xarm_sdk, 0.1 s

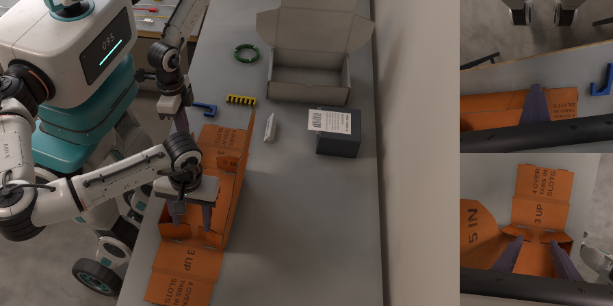R 469 -249 83, 1 0 -100, -98 -17 -1, 59. L 327 3 43, 17 -6 -98, -17 98 -9, 0. Base. Camera 761 -732 1040, -24 58 -78, 92 38 0
right.set_servo_cartesian([468.7, -248.6, 82.9, -179.3, 0.1, -80.0])
right.set_gripper_position(395)
left.set_servo_cartesian([327.5, 3.0, 43.2, -174.5, 9.1, -169.3])
left.set_gripper_position(0)
base.move(0.0, 0.0, 0.0)

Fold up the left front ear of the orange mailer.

right.set_servo_cartesian([469.5, -250.5, 71.1, -180.3, -0.1, -80.0])
right.set_gripper_position(401)
left.set_servo_cartesian([363.0, 5.5, 33.4, -170.4, 9.0, -168.6])
left.set_gripper_position(1)
base.move(0.0, 0.1, 0.0)
